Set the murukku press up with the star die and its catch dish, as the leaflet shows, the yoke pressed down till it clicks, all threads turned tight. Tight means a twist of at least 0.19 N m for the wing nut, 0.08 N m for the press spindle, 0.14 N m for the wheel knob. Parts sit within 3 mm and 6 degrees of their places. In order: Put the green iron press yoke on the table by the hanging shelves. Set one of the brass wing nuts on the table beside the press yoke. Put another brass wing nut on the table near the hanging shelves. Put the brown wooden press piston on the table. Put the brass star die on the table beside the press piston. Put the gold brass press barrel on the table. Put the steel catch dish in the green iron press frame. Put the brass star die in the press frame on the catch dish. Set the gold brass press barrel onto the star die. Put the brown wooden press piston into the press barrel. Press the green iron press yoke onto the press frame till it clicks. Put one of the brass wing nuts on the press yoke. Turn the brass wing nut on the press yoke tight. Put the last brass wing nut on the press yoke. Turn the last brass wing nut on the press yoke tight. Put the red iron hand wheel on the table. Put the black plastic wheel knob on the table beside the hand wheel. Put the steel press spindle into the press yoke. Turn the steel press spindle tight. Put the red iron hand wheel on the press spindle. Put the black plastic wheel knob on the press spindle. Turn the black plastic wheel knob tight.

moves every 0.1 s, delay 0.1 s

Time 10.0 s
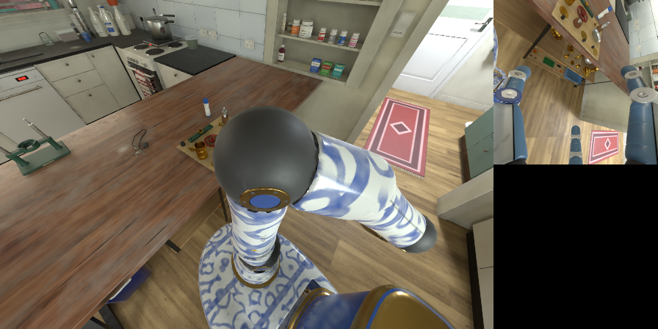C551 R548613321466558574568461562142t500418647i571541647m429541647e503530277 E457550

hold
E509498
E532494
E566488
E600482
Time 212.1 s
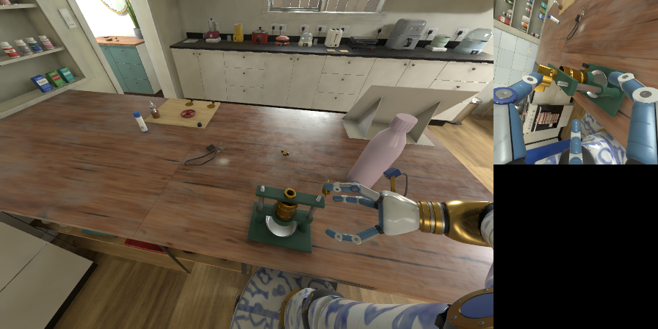C546 R553594304420545541537589474110t500437647i555531647m445532647e539532243 E511546

R494508501503501509500
R494508501503500509500t500499499
R494507501504500509500
R495507501503500508500
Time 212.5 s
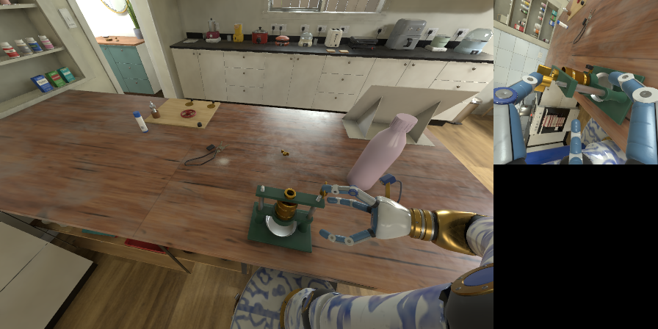C546 R551596305416534543526594478110t500437647i555531647m445532647e542531247 E511546

R496504500
R499502500501500501500
hold
R500500500
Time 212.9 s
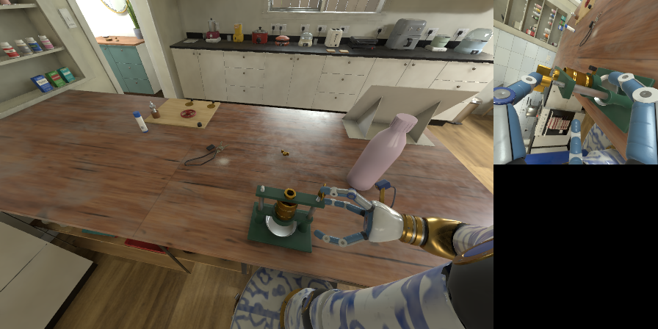C546 R549598305414526544519596481111t500437646i555531647m445532647e545531250 E511546

hold
hold
Rt500500501
hold
hold
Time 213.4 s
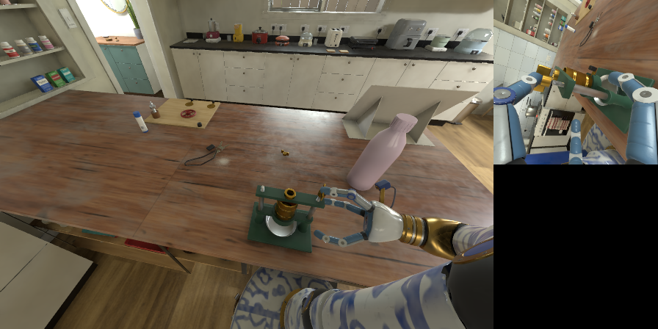C546 R549598305414526544519596481110t500437647i555531647m445532647e545531250 E511546

hold
R499502501500500501500
R499504501
R500505501t500500499
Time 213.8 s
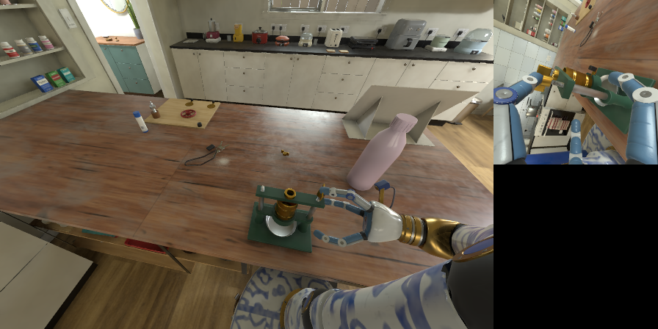C546 R549599305414525544518596481110t500437647i555531647m445532647e546531250 E511546

R500505500
hold
hold
hold
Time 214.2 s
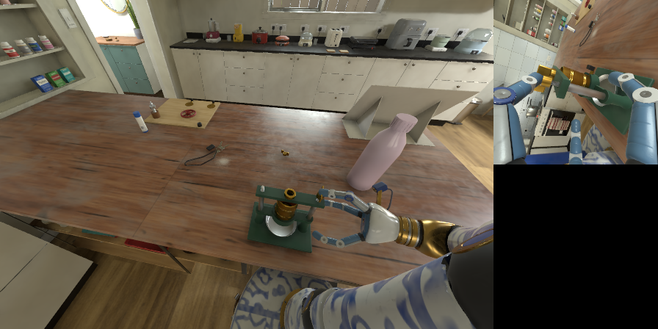C546 R549600305414525544518596481110t500437646i555531647m445532647e547531251 E511546

R500502500
R500503500
R500504500
R500504500
hold
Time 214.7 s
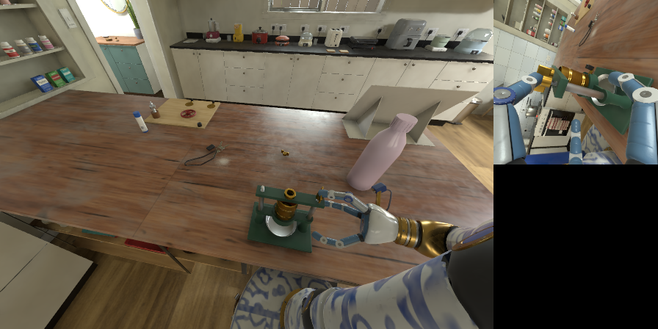C546 R549601305414525544519596481110t500437646i555531647m445532647e547531252 E511546

hold
hold
Rt500500501
hold
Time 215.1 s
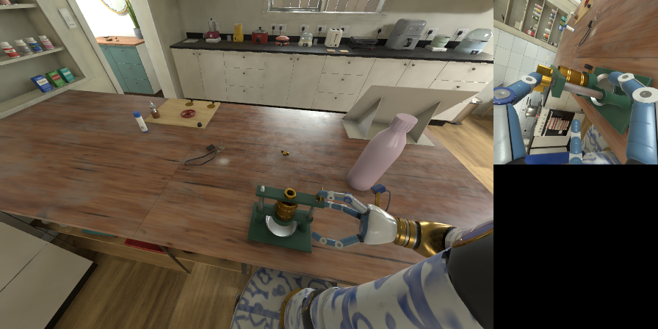C546 R549602305414525544518596481110t500437646i555531647m445532647e548531253 E511546

hold
Rt500501500
hold
R501500500
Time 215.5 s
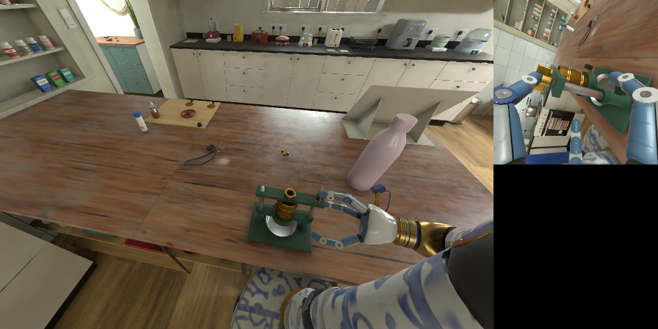C546 R549602305414525544518596481111t500437647i555531647m445532647e547531253 E511546

R502500499
R503500499t500501500
R503500499
R503500499
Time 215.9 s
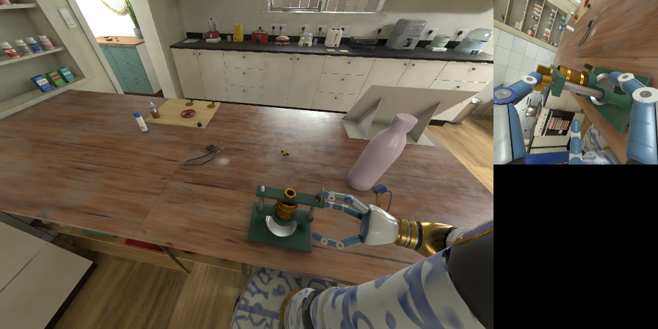C546 R549602305414525544518596481111t500436647i555531647m445532647e548531253 E511546

R504500498
R505500498t500502500
R505500498
R503500499
